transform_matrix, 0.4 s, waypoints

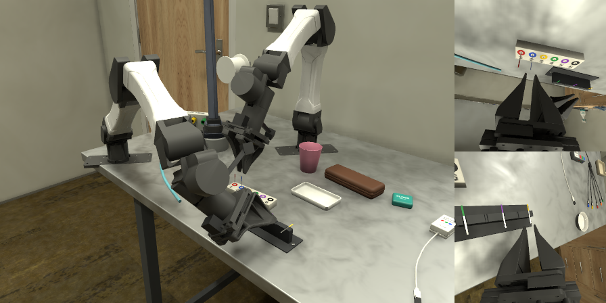R 514 60 62, 13 73 -67, 62 47 63, 14. L 310 45 72, 35 -42 -84, 76 65 -1, 14. Camera 1060 -93 453, -91 12 -40, 13 99 0
right matrix: -0.774 0.621 0.127 0.514 0.494 0.466 0.734 0.060 0.397 0.630 -0.667 0.062; gripper: 0.014
left matrix: -0.550 0.756 0.355 0.310 0.629 0.655 -0.420 0.045 -0.549 -0.008 -0.836 0.072; gripper: 0.014

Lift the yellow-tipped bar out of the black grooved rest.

right matrix: -0.780 0.610 0.143 0.517 0.498 0.465 0.732 0.063 0.380 0.642 -0.666 0.059
left matrix: -0.509 0.783 0.358 0.313 0.615 0.622 -0.485 0.050 -0.603 -0.027 -0.798 0.091
